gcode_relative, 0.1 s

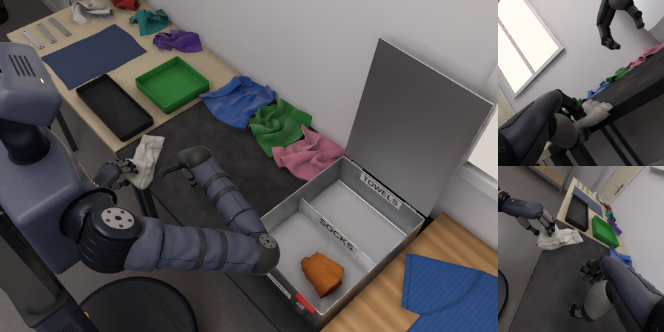R 404 18 914, 0 0 -100, 33 94 0, 50, tips 15 14 124, 21 80 125, 4 79 125, -13 80 121, -28 82 109. L 306 220 809, 75 5 -66, -66 -5 -75, 20, tips 15 -31 124, 21 -64 126, 4 -66 125, -13 -62 122, -28 -62 109. Base. Camera -26 -738 2062, 41 46 -79, 73 -68 -1

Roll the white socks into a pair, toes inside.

T1 G91 G1 X0.0 Y0.0 Z0.0 A0.0 B0.0 C0.0 S50.4
T2 G91 G1 X-1.0 Y-0.3 Z0.9 A-0.5 B3.5 C0.0 S18.8
